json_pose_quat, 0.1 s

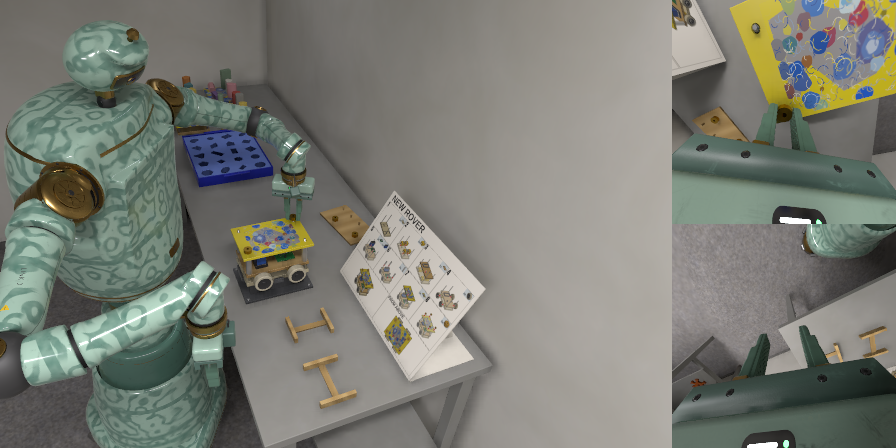R 373 -368 222, 1 0 -100, -26 97 0, 42. L 419 208 180, 0 0 -100, -100 0 0, 19. Base. Camera 619 -929 1008, -5 80 -59, 99 11 6
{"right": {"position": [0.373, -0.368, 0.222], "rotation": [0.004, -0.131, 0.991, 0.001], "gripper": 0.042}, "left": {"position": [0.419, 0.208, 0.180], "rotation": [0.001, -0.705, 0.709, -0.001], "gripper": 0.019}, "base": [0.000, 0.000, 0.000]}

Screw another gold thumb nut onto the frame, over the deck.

{"left": {"position": [0.418, 0.207, 0.180], "rotation": [0.000, -0.702, 0.712, -0.001], "gripper": 0.009}}
